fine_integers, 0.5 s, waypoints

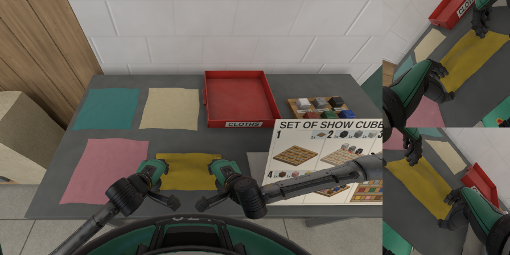R 275 -83 36, 2 0 -100, 96 26 2, 50, tips 15 14 124, 21 79 125, 4 80 125, -12 80 122, -27 82 109. L 277 101 35, 1 0 -100, -97 25 -1, 50, tips 15 -14 124, 21 -79 126, 4 -79 125, -12 -80 122, -28 -82 109. Base. Head 0 54. Camera 79 0 621, 58 0 -82, 0 -100 0
27500,-8328,3629,18988,24848,227,5017,1479,1405,12445,2145,7876,12520,394,7969,12549,-1249,7967,12197,-2736,8150,10930,27654,10081,3452,-19238,24708,-69,5004,1489,-1427,12420,2066,-7948,12585,414,-7913,12531,-1236,-7992,12187,-2788,-8199,10885,0,0,0,-7,9416

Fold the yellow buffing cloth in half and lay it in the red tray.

28264,-8220,3646,18989,24840,306,4980,1487,1418,12446,2143,7894,12522,427,7885,12550,-1246,7985,12199,-2729,8169,10927,28366,10081,3525,-19217,24691,-96,4961,1497,-1436,12421,2063,-7904,12606,441,-7885,12526,-1233,-8038,12189,-2786,-8136,10926,4,-1,0,-36,9403
